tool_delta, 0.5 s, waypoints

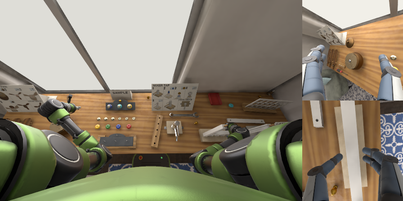R 631 905 187, 30 95 -3, 0 -3 -100, 48, tips 0 -33 146, 12 32 146, -12 32 147. L -589 685 329, -63 63 46, 73 68 7, 126, tips 0 75 145, 12 -74 147, -12 -74 147. Base. Head 0 60. Camera 1041, 0 88 47, 100 0 0

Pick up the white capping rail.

R468428380501512456499t500500500i500500500m500500500 L500500500 B500500500
